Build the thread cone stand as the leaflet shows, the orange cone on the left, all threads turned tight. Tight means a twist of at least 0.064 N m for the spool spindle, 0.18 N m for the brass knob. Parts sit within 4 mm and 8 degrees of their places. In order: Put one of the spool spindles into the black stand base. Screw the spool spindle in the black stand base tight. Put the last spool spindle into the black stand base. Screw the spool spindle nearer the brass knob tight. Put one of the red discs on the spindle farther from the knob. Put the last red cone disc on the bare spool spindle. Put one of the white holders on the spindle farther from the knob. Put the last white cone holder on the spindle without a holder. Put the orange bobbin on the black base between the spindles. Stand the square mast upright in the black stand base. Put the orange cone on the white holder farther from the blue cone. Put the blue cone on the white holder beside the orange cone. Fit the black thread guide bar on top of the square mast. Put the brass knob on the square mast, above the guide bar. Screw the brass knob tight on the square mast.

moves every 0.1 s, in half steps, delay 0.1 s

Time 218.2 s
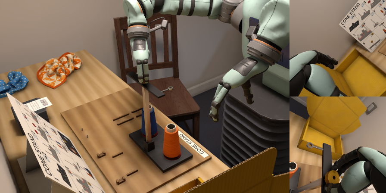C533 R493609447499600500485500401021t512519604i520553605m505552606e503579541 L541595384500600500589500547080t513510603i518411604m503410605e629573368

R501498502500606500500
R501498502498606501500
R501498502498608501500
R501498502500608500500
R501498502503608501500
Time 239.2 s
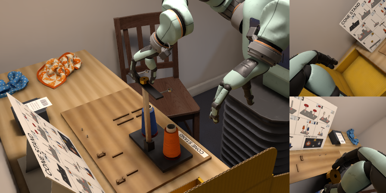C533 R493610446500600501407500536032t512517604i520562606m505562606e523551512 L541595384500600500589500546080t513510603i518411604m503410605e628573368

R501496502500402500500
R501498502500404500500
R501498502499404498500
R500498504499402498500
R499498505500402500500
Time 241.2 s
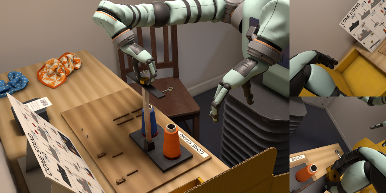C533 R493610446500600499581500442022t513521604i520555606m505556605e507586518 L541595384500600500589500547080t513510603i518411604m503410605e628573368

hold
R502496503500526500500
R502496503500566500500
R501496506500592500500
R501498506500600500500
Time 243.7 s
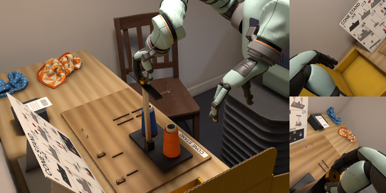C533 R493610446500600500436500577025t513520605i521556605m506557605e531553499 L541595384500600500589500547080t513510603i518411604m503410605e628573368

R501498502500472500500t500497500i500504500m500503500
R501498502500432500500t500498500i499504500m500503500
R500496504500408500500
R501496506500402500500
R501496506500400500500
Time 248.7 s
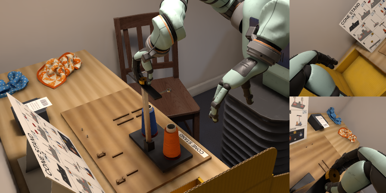C533 R493610446500600500436500577026t512520605i520559605m505558605e531553499 L541595384500600500589500546080t513510603i518411604m503410605e628573368

R500498504500426500500
R500496504500406500500
R500496504500402500500t501500500
R500498504500402500500
R501498502500402500500
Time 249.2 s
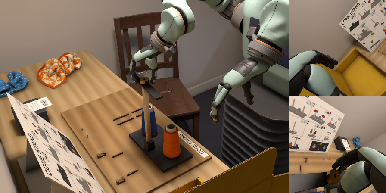C533 R493610446500600500405500531033t512516605i520562605m505561605e520551515 L541595384500600500589500546080t513510603i518411604m503410605e628573368

R501496502499402498500
R499496503499402498500
R500498504497402499500
R500500504497402499500
R498498504500402500500
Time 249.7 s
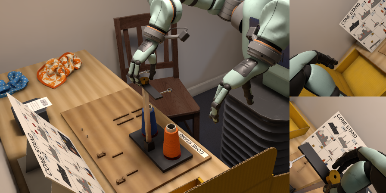C533 R494610446500600500425500433032t513517605i520562605m505561605e507565537 L541595384500600500589500546080t513510603i518411604m503410605e628573368

R499498503500404500500
R501500502499402498500
R500500500499402498500
R500498500500402500500
R501498502501400502500t500503500i500499500m500499500
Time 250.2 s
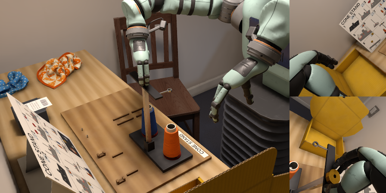C533 R493610446500600500509500400032t513517605i520562605m505561605e503581539 L541595384500600500589500547080t513510603i518411604m503410605e628573368

R504498502500402500500t500506500i500495500m500495500
R504496502498404501500e524510401
R503496501499436503500t500506500i500495500m500495500
R503500501501476502500t500501500i500495500m500495500
Rt500503499i500499500m500499500
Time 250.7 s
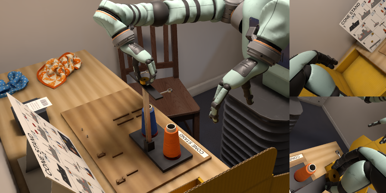C533 R493610446500600499580499440024t513521605i520558605m505557605e507585520 L541595384500600500589500547080t513510603i518411604m503410605e628573368

Rt500507498i499498499m500498499
Rt500513497i499497499m500498499
Rt500512497i499496499m500496498
Ri500494499m500495498
R502498503500502500500
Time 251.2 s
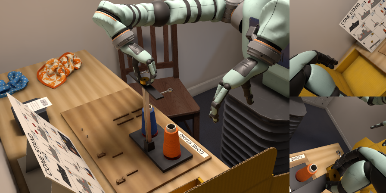C533 R493610446500600499581500441021t513523604i520557605m505557605e507585519 L541595384500600500589500546080t513510603i518411604m503410605e628573368

R503498505500532500500e489526525
R503498505500574500500
R499498505500594500500
R500498504500598500500
R502498503500600500500
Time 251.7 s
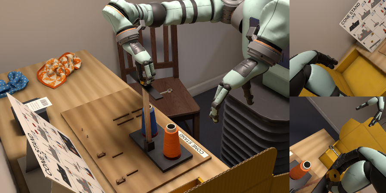C533 R493610446500600500547501412021t512523604i521556605m505556605e504589530 L541595384500600500589500546080t513510603i518411604m503410605e628573368

R504498502497600499500
R503498501497598499500e501464522
R501498502499598498500t503511497
R501498502500598500500
R501498502500598500500
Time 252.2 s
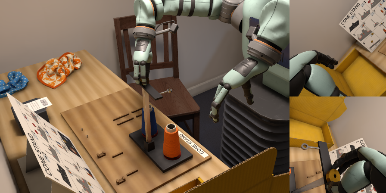C533 R493610446500600500455500410021t512523604i521556605m505556605e503580540 L541595384500600500589500547080t513510603i518411604m503410605e628573368

R501498502500600500500
R503498501500600500500
R503498501500600500500
R501498502502600499500e552438413
R502498503502600499500
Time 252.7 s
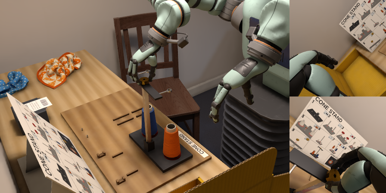C533 R493610446500600499401500483021t513523604i521556605m505556605e510563526 L541595384500600500589500547080t513510603i518411604m503410605e628573368

R502498503500600500500
R501498502500600500500
R504500502502596499500e571496406
R504498502500564500500e557498431
R503496501498524501500
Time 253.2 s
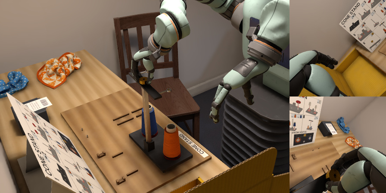C533 R493610446500600500423500563021t513523604i521556605m505556605e528553502 L541595384500600500589500547080t513510603i518411604m503410605e628573368

hold
Rt504511497i498495498
hold
hold
Rt503507498i499497499m500497499
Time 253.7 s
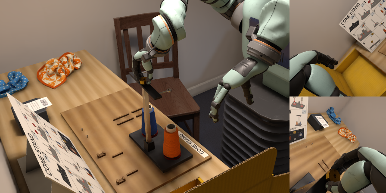C533 R493610446500600500436500577021t512523604i520556605m505556605e531553499 L541595384500600500589500546080t513510603i518411604m503410605e628573368

Rt500501500i500499500m500499500
Rt499499500i501500500m500501500
Rt500499500i501501500m500502500
R500498504500502500500t500498500i500502500m500503500
Rt500498500i500503500m500503500
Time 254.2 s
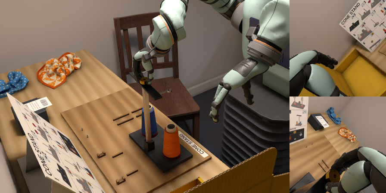C533 R493610446500600500436500577024t512521604i521558605m505558605e531553499 L541595384500600500589500547080t513510603i518411604m503410605e628573368

Rt501492500i500508500m500507500
R502496503i500507500
Ri499505500
hold
Rt500499500
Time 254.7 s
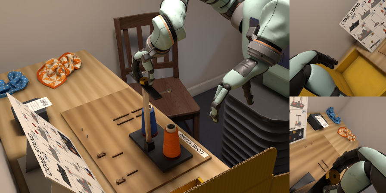C533 R493610446500600500437500578040t513513604i520565605m505565605e531553498 L541595384500600500589500547080t513510603i518411604m503410605e628573368

hold
R502496503498494501500
R502490503494478506500
R501482506489466509500
R502480508485460511500
R502480508485460511500
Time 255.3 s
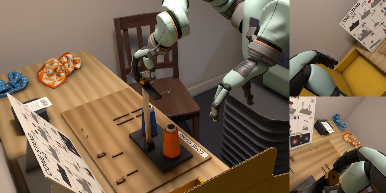C533 R493609446497600497429500570040t513513604i520565605m505565605e529549504 L541595384500600500589500546080t513510603i518411604m503410605e628573368

R503482505489464509500
R502486503492472507500
R501492502495486503500
R501496502
hold
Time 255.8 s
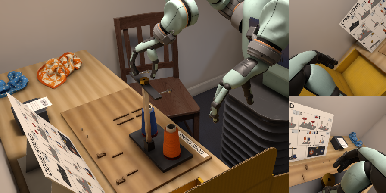C533 R493605446492598485410499544040t513513604i520565605m505565605e524545516 L541595384500600500589500546080t513510603i518411604m503410605e628573368

R500498504500500500500
hold
hold
R502496503i500501500
Rt500496501i499506502m500494497
Rt500488501i497514501m499479485
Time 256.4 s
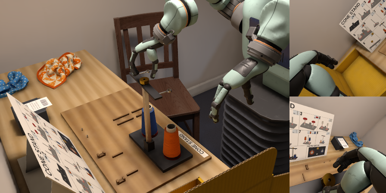C533 R493605446492598484410500543040t513513604i520566605m505565605e524545516 L541595384500600500589500547080t513510603i518411604m503410605e628573368

Rt500481500i495517500m499472469
Rt500481498i495517497m500478464
Ri495511497m501490472
Ri497506498m501498488
Rm501499495
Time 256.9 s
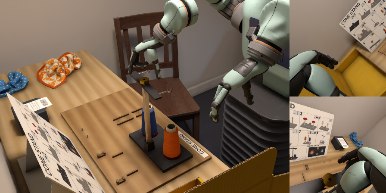C533 R493605446492598484410500543057t512492604i514587604m505537568e524545516 L541595384500600500589500547080t513510603i518411604m503410605e628573368

Rm500500498
hold
R500498504496488500500t500509501i500490502
R500498504488466502500t500515501i500484502
R500500507483448503500t500515501i500484501
R499500510480440502500t500512500i500488500e446544586
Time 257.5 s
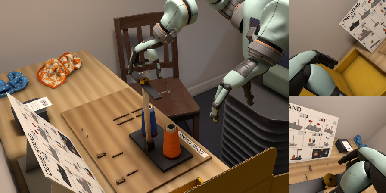C533 R493605446494598479405501532049t512497604i513581605m505536563e521546521 L541595384500600500589500546080t513510603i518411604m503410605e628573368

R498500508478438501500t500507500i500495500
R497500506478438501500t500506500i500496500m500500499
R498500504480438498500t500502500i500499500
R499500503480440493500t500504500i500496500
R498500504481440490500t500502500i500497500
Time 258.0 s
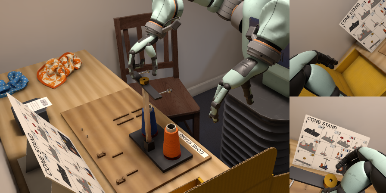C533 R493606447511592462403501474030t512510605i513569605m505536562e509559544 L541595384500600500589500546080t513510603i518411604m503410605e628573368

R495500503480438489500t501506499i501493499m500500499
R495500503481438488500t500499500i500499500m500500501
R494500501483440487500t500504500i500496500m500501500
R495500499486440483500t500499500i500502500m500500501
R496500498487438482500i500501500
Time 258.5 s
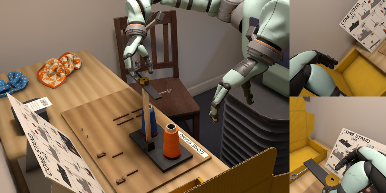C533 R493606447542583464433501426025t513513604i513565605m505536562e504576553 L541595384500600500589500547080t513510603i518411604m503410605e628573368

R499500498487440482500t500499500
R501500497488444484500e497558426
R502500499491456489500e501548426
R503500501496478493500
R504498502499494498500
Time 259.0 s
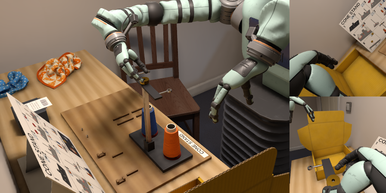C533 R492607447568572485480499402025t513513604i513565605m505536563e502592538 L541595384500600500589500547080t513510603i518411604m503410605e628573368

hold
hold
R499512503
R498524504t500503500i500497500e500526493
R499516503t500505500i500495500e502526492
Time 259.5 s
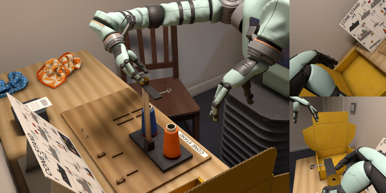C533 R493608447569571487482499402025t513513604i513565605m505536563e503594537 L541595384500600500589500547080t513510603i518411604m503410605e629573368

Rt500505500
Rt500505500i500495500
Rt500504500i500495500
R502498503t500504500
Rt500504500i500495500
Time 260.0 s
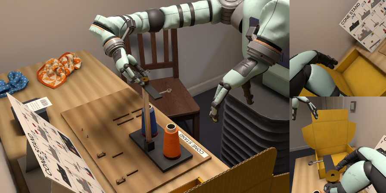C533 R492610447569571487482499402017t513518604i513560605m505536563e503597536 L541595384500600500589500547080t513510603i518411604m503410605e629573368

Rt500504500i499500500
Rt500511497i501488496m500500499
Rt502524491i504475490m500500497
R502498503500502500500t503533485i506466483
R502496503500514500500t504532485m500500497
R503494505500526500500m500500497
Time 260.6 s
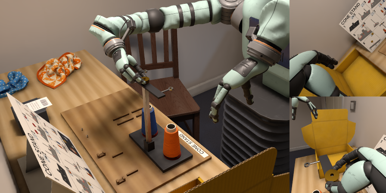C533 R492611447569571487482500402011t513523604i518556605m505536560e503597537 L541595384500600500589500547080t513510603i518411604m503410605e629573368

R504496507500530500500t505531486
R504496507499530498500m500500497
R504498507500532500500
R503498505500532500500
R503498505500532500500m500500498
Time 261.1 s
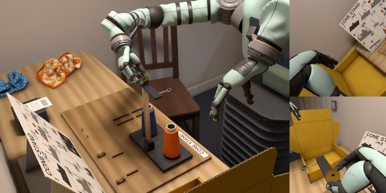C533 R492610447563571469455500411010t511523604i514556605m505537556e502597549 L541595384500600500589500547080t513510603i518411604m503410605e629573368

R503498505500532500500
R503498505498532501500
R503498505498528501500t507531486m500501498
R503498505500518500500
hold
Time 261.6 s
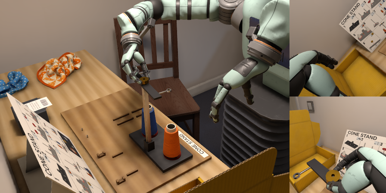C533 R493610447552571453433499426010t511524604i514556605m505537555e503592557 L541595384500600500589500547080t513510603i518411604m503410605e628573368

hold
hold
R503498505498510501500
R504498507498522501500
R504496507500526500500
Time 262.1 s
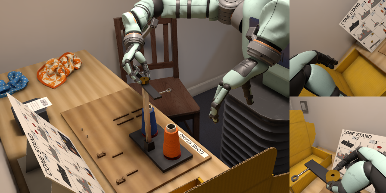C533 R493610447548571449428499431011t511524604i514556605m505538553e503591559 L541595384500600500589500546080t513510603i518411604m503410605e628573368

R504498507500524500500t508531486
R501498506500516500500
hold
hold
R503498505500516500500
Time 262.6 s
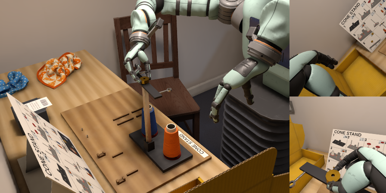C533 R493610448540571442417500444011t511524604i514556605m505538553e504587561 L541595384500600500589500547080t513510603i518411604m503410605e628573368

R505498509500528500500
R504498507498520501500t510531486
hold
R502498503500504500500
hold
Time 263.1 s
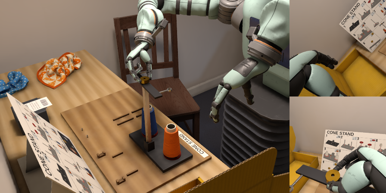C533 R493610448532571437411499455011t511524604i514557605m505538553e504586561 L541595384500600500589500547080t513510603i518411604m503410605e628573368

hold
Rt508524491i503474490
Rt503508498i500491498
Rt500499500i501500500
Rt498498500i502503500
Rt498498500i501503500
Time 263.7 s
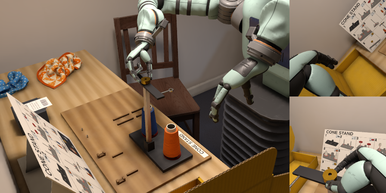C533 R493611449531571437411500455011t514523604i512556605m505537553e504586561 L541595384500600500589500546080t513510603i518411604m503410605e628573368

Rt499498500i501503500
Rt499493500i500506500m500500502
R501492502t500491500i499508500m500499505
R502472503t501492500i499505500m500499506e502478499
R500452509501500502500i499503500m500499506e504468502
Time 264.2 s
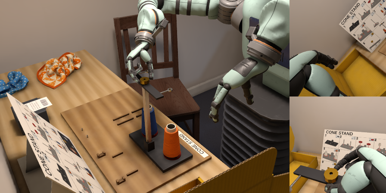C533 R493610449531571436410500456021t511517604i514564605m505537555e504586561 L541595384500600500589500547080t513510603i518411604m503410605e628573368

R497452532509500504500m500500505
R492460555516500507500
R490468575519500510500
R488472588523500512500
R485472591525498511500
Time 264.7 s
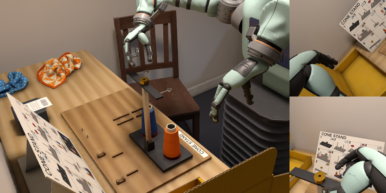C533 R491600460527578444410499456027t512512604i513566605m505536562e508576569 L541595384500600500589500547080t513510603i518411604m503410605e628573368

R486474589525498511500
R489478573522500510500
R493482552516500507500
R497490527509500504500
R500496509
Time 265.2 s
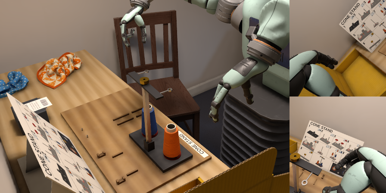C533 R487594481519590460411499455027t512512604i513566605m505537562e515570581 L541595384500600500589500547080t513510603i518411604m503410605e628573368

hold
hold
hold
hold
hold
